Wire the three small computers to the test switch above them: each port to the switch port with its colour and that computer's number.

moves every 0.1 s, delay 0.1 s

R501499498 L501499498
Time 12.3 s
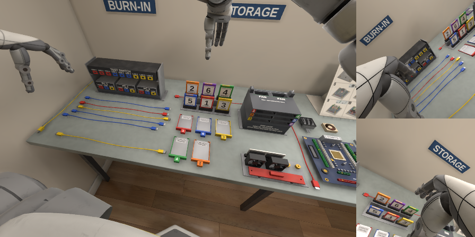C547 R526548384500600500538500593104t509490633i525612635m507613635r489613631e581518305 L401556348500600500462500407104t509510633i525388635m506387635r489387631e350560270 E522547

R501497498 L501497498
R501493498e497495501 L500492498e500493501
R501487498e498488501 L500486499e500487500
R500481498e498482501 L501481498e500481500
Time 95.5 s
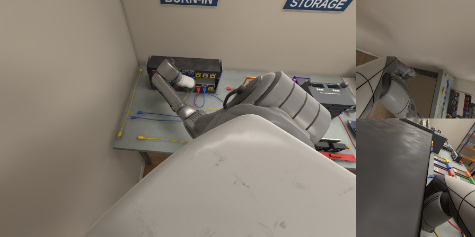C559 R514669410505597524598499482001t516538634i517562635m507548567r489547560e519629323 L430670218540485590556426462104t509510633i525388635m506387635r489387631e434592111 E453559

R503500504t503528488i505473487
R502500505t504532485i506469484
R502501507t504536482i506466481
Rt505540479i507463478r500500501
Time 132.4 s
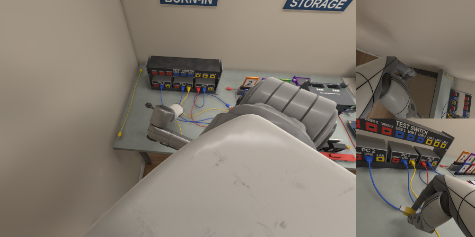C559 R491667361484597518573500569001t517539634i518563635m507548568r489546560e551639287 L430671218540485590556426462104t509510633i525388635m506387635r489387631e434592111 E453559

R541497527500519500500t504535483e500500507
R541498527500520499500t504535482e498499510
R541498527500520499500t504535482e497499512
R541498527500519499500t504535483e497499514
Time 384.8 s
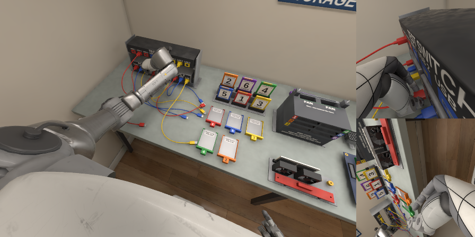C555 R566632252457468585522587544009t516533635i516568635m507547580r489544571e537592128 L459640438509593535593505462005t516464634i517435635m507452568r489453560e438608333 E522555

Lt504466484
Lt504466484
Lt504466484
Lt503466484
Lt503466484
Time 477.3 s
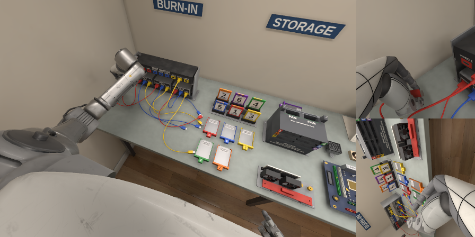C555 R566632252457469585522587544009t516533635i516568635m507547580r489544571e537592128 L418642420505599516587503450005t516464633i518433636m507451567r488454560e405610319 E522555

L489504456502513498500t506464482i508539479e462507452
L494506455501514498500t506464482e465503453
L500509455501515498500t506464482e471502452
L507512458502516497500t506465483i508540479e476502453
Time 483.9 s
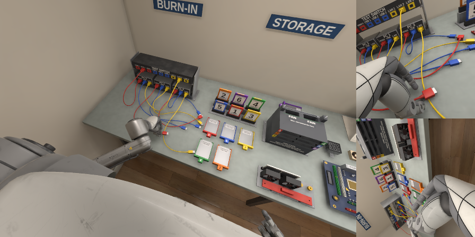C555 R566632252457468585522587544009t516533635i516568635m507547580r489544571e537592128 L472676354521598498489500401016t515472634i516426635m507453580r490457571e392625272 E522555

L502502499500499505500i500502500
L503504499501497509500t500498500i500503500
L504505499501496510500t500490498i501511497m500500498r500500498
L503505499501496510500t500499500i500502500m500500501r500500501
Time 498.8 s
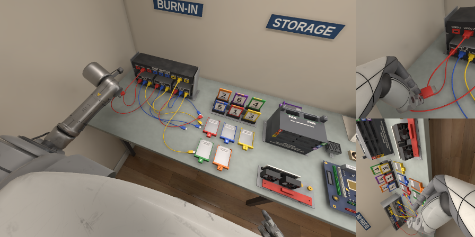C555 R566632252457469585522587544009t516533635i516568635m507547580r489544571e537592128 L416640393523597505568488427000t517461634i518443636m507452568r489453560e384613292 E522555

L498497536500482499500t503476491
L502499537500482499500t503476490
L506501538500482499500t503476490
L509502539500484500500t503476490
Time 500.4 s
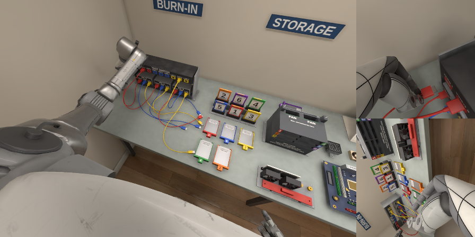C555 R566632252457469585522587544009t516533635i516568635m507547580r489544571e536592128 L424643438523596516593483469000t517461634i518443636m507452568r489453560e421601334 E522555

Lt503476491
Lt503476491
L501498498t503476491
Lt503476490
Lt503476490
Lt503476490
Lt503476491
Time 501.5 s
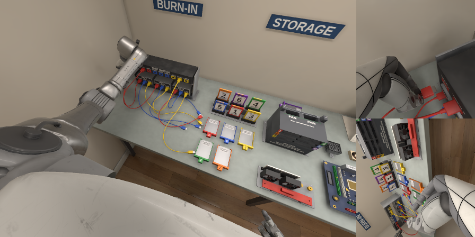C555 R566632252457469585522587544009t516533635i516568635m507547580r489544571e537592128 L425643440523596516593483469000t517461634i518443636m507452568r489453560e423600336 E522555

L505498509t503476490
L503498505t503476491
L502498502t503476491
Lt503476491
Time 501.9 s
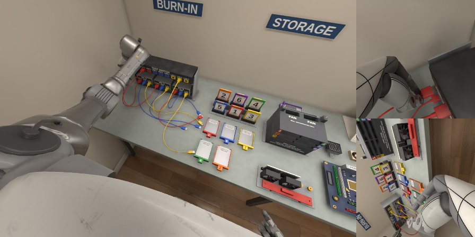C555 R566632252457469585522587544009t516533635i516568635m507547580r489544571e536592128 L426643444522596516593484468000t517461634i518443636m507452568r489453560e426597339 E522555

Lt503476490
Lt503476490
L500499499t503476490
Lt503476491
L500498500t503476491
L501498501t503476491
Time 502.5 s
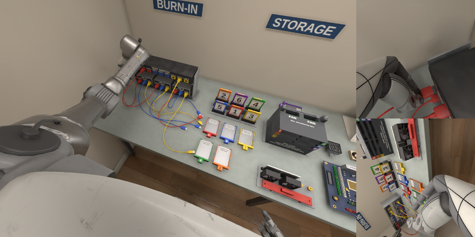C555 R566632252457469585522587544009t516533635i516568635m507547580r489544571e536592128 L427643444522596517593484468000t517461634i518443636m507452568r489453560e427597339 E522555

L501498501t503476490
L502498502t503476490
L502498502t503476490
L503499502t503476491
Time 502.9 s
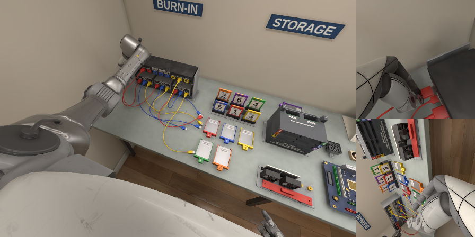C555 R566632252457469585522587544009t516533635i516568635m507547580r489544571e536592128 L427643445522596516593484469000t517461634i518443636m507452568r489453560e428596340 E522555

L503499504t503476491
L503499505t503476491
L504498505t503475490
L504498504t503475490
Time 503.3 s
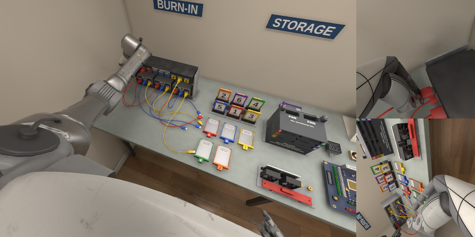C555 R566632252457468585522587544009t516533635i516568635m507547580r489544571e537592129 L427643447522596516593484469000t517461634i518443636m507452568r489453560e429594342 E522555

Lt503475490
Lt503475490
Lt503475490
Lt503475490
L504499504t503475490
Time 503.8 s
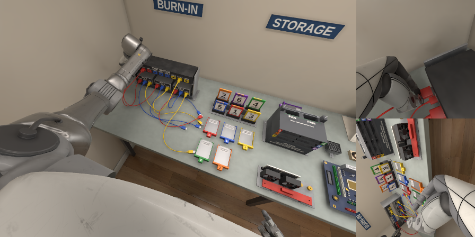C555 R566632252457468585522587544009t516533635i516568635m507547580r489544571e537592129 L428643447522596516594484469000t517461634i518443636m507452568r489453560e430594343 E522555

L505499505t503475490
L505499506t503475490
L505499506t503475490
L505499506t503476490
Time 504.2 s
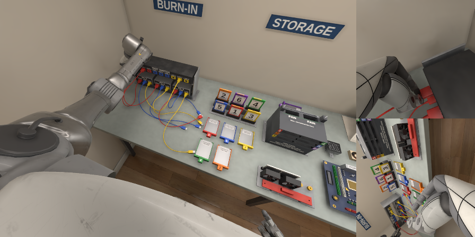C555 R566632252457468585522587544009t516533635i516568635m507547580r489544571e537592129 L428643448522596516594484469000t517461634i518443636m507452568r489453560e431593343 E522555

L506498507t503476490
L506499507t503475491
Lt503476491
Lt503475491
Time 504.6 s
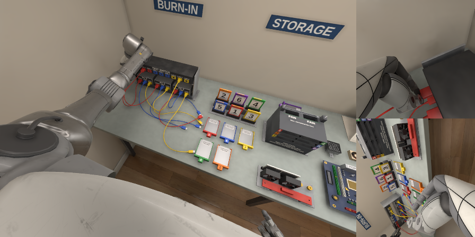C555 R566632252457468585522587544009t516533635i516568635m507547580r489544571e537592129 L428643449522596516594484469000t517461635i518443636m507452568r489453560e432592345 E522555

Lt503475490
Lt503475490
L505499504t502478492i504520491m500500501r500501501
L502499499t501489496i502508496m500502503r500502504
L501499497t499502499i499494499m500500506r500501507
Lt499507500i499490500m500501507r500502509
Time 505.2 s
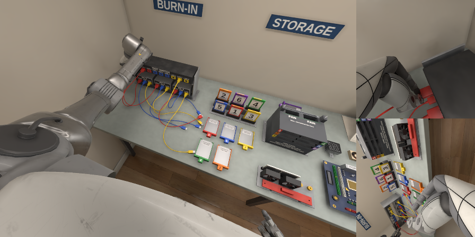C555 R566632252457469585522587544009t516533635i516568635m507547580r489544571e537592128 L428643447522596516593484468000t517460634i518441636m507453570r489455563e431594342 E522555

L501498498t498509500i498489500r500502507
L500497498t499508500m500500502
L499496497t500503500i500498500m500500502
L499495496t500500501m500500502
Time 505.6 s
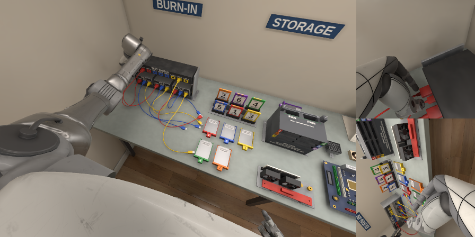C555 R566632252457469585522587544009t516533635i516568635m507547580r489544571e536592128 L428643447522596517593484468011t515469634i516430635m507453576r489457571e430594341 E522555

L499493496t500499500m499500502
L498490495m499500502
L497487492t500499500m500500502
L497485490m500500502
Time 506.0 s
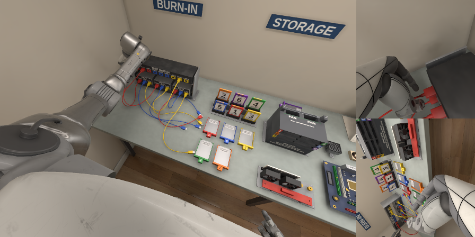C555 R566632252457469585522587544009t516533635i516568635m507547580r489544571e536592128 L427640445522596517593484468010t516468634i517431635m506453579r489457571e428595340 E522555

L503486485500501500500t500501500i499500500e487506492
L513487478500503500500
L522490470500506501500
L529492464499509501500
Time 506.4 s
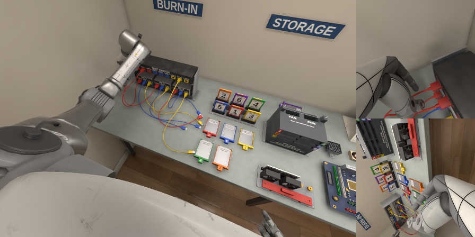C555 R566632252457469585522587544009t516533635i516568635m507547580r489544571e537592128 L430634438522596517593484466010t515469634i516431635m507453580r489457571e422599336 E522555

L532495460499511501500
L532498457499511501500
L530501457499511502500e492520478
L530503457499512502500
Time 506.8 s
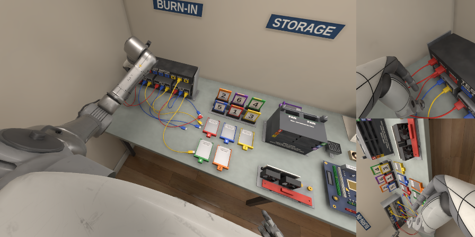C555 R566632252457468585522587544009t516533635i516568635m507547580r489544571e536592128 L443633420522597513587487452011t515469634i516431635m507453580r489457571e419610327 E522555

L530504456499512501500
L530505456499512501500
L530505457499512501500
L531505457499512501500e498513481
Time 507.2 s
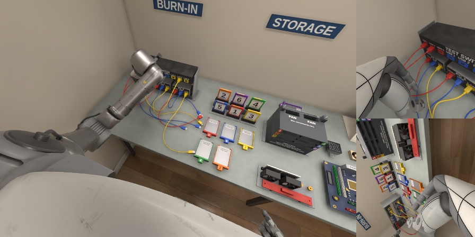C555 R566632252457468585522587544009t516533635i516568635m507547580r489544571e537592128 L456634401521597510577489437011t515469634i516431635m507453580r489457571e417618317 E522555

L530505456500512502500e498511482
L530504456500512502500e500511482
L530505456499511501500e503511483
L530505456499511501500e504511484
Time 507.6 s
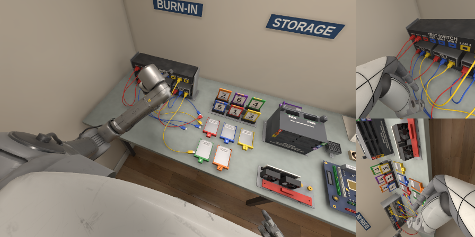C555 R566632252457468585522587544009t516533635i516568635m507547580r489544571e537592128 L469637383520598507565492425011t515469634i516431635m507453580r489457571e416623308 E522555

L530505456500512501500e504510484
L530505457500512501500e505510485
L530505457500512501500e507509486
L530505456500512501500e508508487
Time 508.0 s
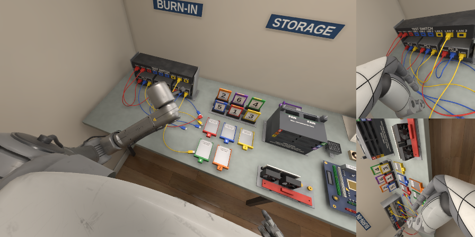C555 R566632252457468585522587544009t516533635i516568635m507547580r489544571e536592128 L482639364519598504552494415011t515469634i516431635m507453580r489457571e418628301 E522555

L530505456500512501500e509508488
L530505457500512501500e511508489
L530505457500512501500e512507489
L530506457501512501500e513507489
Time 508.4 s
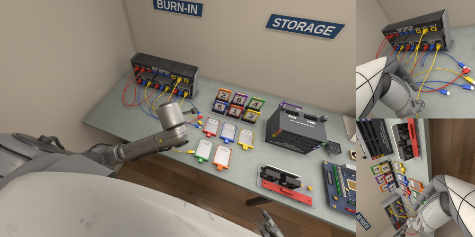C555 R566632252457468585522587544009t516533635i516568635m507547580r489544571e536592128 L495641345517598502536496407011t515469634i516431635m507453580r489457571e421631296 E522555

L528512459501512501500e509507488
L525523463500512501500e503506486
L519533472500511501500e493503487
L511541484501511501500e484499490
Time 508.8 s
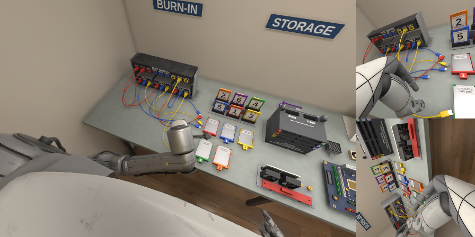C555 R566632252457468585522587544009t516533635i516568635m507547580r489544571e536592129 L506648328515599501519498402011t515469634i516431635m507453580r489457571e425634291 E522555

L504544493501510500500e479497493
L500541497500509500500e479496496
L499534500500507500500e484496498
L499528501500504500500e490497498
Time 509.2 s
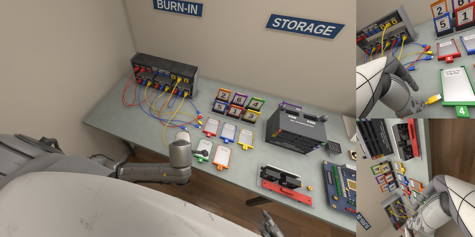C555 R566632252457468585522587544009t516533635i516568635m507547580r489544571e537592129 L508666325514599501505500400011t515469634i516431635m507453580r489457571e418633288 E522555

L499520500e494499498
hold
L500501500
hold
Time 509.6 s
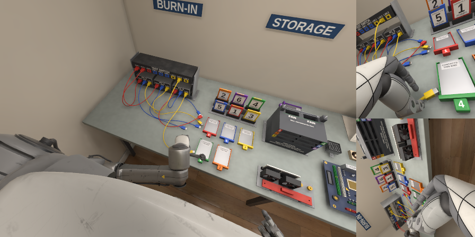C555 R566632252457468585522587544009t516533635i516568635m507547580r489544571e536592129 L508673325514599500503500400011t515469634i516431635m507453580r489457571e415633287 E522555

hold
hold
hold
L499500501
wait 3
L506505500
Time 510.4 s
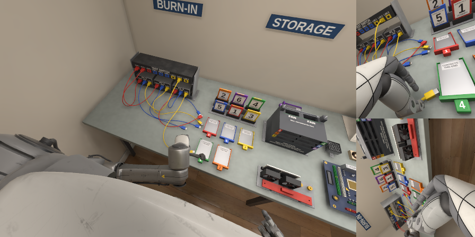C555 R566632252457468585522587544009t516533635i516568635m507547580r489544571e536592129 L508673325514599500503500400011t515469634i516431635m507453580r489457571e415633287 E522555

L512511500
L510512500
L504510500
L500507500
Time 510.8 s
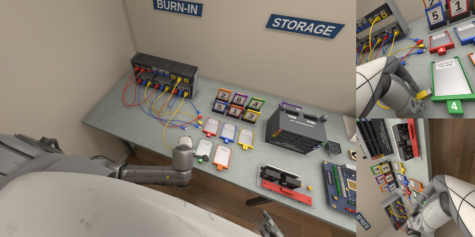C555 R566632252457468585522587544009t516533635i516568635m507547580r489544571e536592129 L511677326513599500503500400011t515469634i516431635m507453580r489457571e418634287 E522555

L499505500
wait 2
Lt500499500i500502500
Lt501496500i501505500
hold
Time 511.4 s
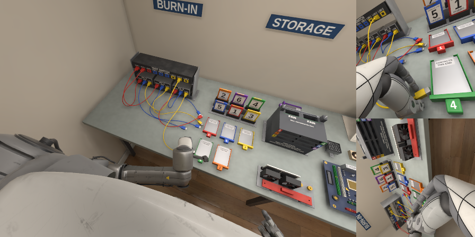C555 R566632252457468585522587544009t516533635i516568635m507547580r489544571e536592129 L512679326514599500503500400011t515469634i516431635m507453580r489457571e418634286 E522555

Lt501496500i501506500
Lt500496500i500506500
Li500506500
Lt500501500
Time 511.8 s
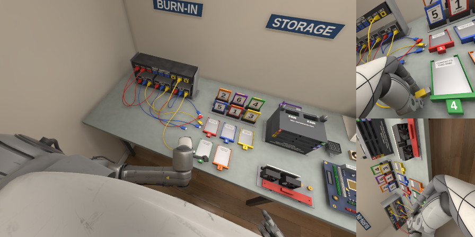C555 R566632252457468585522587544009t516533635i516568635m507547580r489544571e536592129 L512679326514599501503500400004t516464634i517435636m507453580r489457571e418634286 E522555

Lt501487496i503517494m500500498r500499499
Lt503472489i506530486m500500496r500500497
Lt505461481i508537478r500500497
Lt505461481i508535480m500500497r500500497
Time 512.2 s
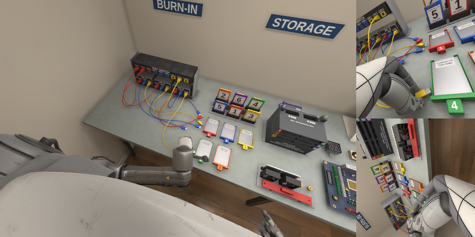C555 R566632252457468585522587544009t516533635i516568635m507547580r489544571e536592129 L512679326514599501503500400002t516464634i517439636m507453578r489456570e418634286 E522555

Lt505461481i508536480m500500497r500500497
Lt505462482m500500497r500500497
Lt505462482m500500497r500499497
Lt505461481m500500497r500499497
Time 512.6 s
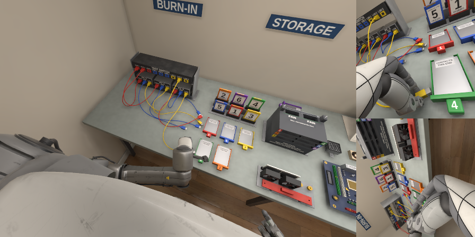C555 R566632252457468585522587544009t516533635i516568635m507547580r489544571e536592129 L512679326514599500503500400001t516463634i517439636m507453574r489457566e418634286 E522555

L499499500t505461481m500500497r500499497
L495493503500499499500t505461481m500500497r500499497
L490485508500497498500t504465483i507534481m500500497
L486479515501492496500t503472488i505527487m500500497r500499498e490496503
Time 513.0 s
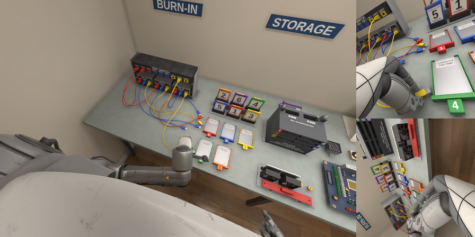C555 R566632252457468585522587544009t516533635i516568635m507547580r489544571e536592129 L511678326514599500504500400001t516463634i517439636m507453571r489455562e417634286 E522555

L484475521502488494500t502480493i504519492m500499497r500499498e492496502
L484474527502485493500t502482494i503518493e495498500
L486474530502484492500t502478492i502523490r500499499e499499501
L487475533502483494500t503474490i502526488r500499500e507501505
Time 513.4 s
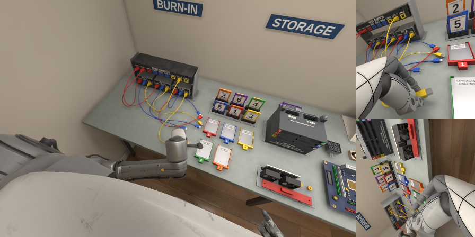C555 R566632252457468585522587544009t516533635i516568635m507547580r489544571e537592129 L505668335522597505520501402002t516463634i520438636m507452567r489454560e414633287 E522555

L488475536502482497500t504470487i501530485e516502510
L490476538501481500500t505468485i498533482e523501516
L492478539500481501500t506464483i505536480m500500501e528500520
L494478540500482501500t506463481i508537479e530498523
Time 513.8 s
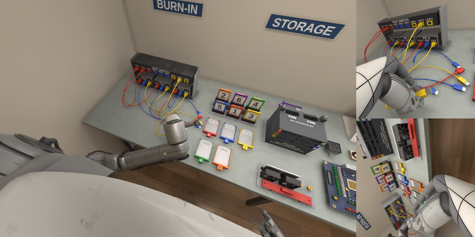C555 R566632252457468585522587544009t516533635i516568635m507547580r489544571e537592129 L499657351526596514546500411001t516462634i518438636m507452567r489453560e420633291 E522555

L494479540500481501500t506462481i508537479e531496525
L494480541500481501500t506463481e532493527
L496481542500481502500t506463482e533490529
L500484542499482503500t506463482e536487531
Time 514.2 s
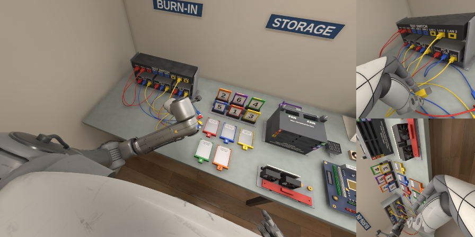C555 R566632252457468585522587544009t516533635i516568635m507547580r489544571e536592128 L496648370520596519569500428001t516462634i517438636m507452568r489453560e432631301 E522555

L503488542498482503500t506463482e541486528
L506491541497483503500t506463481e552487520
L508494537495485504500t506463481e556485516
L509498531495487504500t506463481e547481517
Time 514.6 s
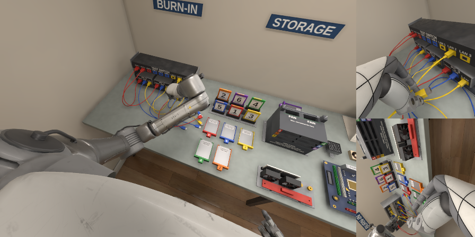C555 R566632252457469585522587543009t516533635i516568635m507547580r489544571e536592128 L497642388511597520586500449001t516462634i517438636m507452568r489453560e451625312 E522555

L508499526497489503500t506463482e535479518
L506499521498492502500t506463482e523481516
L504499516499495501500t506463482
L502499508500497501500t506463482
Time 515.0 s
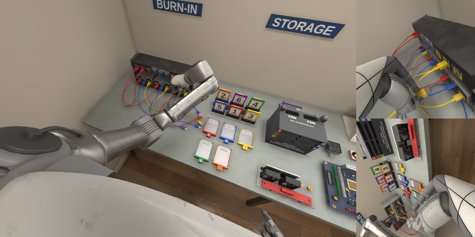C555 R565632252457468585522587544009t516533635i516568635m507547580r489544571e536592128 L500642400504599514593501464001t517462634i517438636m507452568r489453560e467617320 E522555

Lt506463482
Lt505466484i507535482
Lt504473489i505528487m500499499
Lt503481493i504520492m500499498r500500499
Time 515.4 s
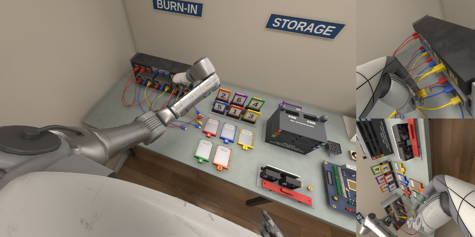C555 R565632252457468585522587544009t516533635i516568635m507547580r489544571e536592128 L501642402503599514594502467001t516462634i517438636m507452568r489453560e469615322 E522555

Lt503483494i503519492m500500499
Lr500500501
L498499499r500500501
hold
